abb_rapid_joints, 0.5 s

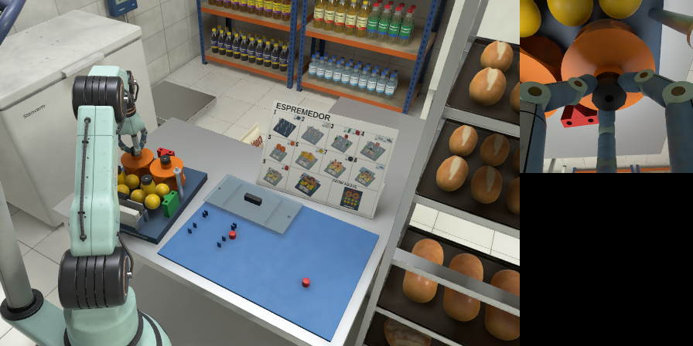R joints -39 38 74 -6 59 -16, 453 379 148, 1 2 -100, 53 85 2, 25, tips 0 -18 145, 19 10 145, -19 12 145. Torso joints 221. Base. Camera -308 -531 1022, 65 37 -66, 50 -87 1
MoveAbsJ [-38.8,38.0,73.9,-6.5,59.3,-16.2], vmax, fine, tool0;
g_MoveTo 25.4;
Set_thumb [0.0,-18.3,145.0];
Set_index [18.7,10.4,144.8];
Set_middle [-19.1,11.6,145.2];
Set_torso [220.6];
Set_base [0.0,0.0,0.0];

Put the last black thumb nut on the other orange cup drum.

MoveAbsJ [-39.6,38.3,73.7,-8.0,59.4,36.4], vmax, fine, tool0;
g_MoveTo 10.8;
Set_thumb [-1.0,-1.9,137.0];
Set_index [-5.9,2.4,132.2];
Set_middle [4.4,-4.0,130.7];
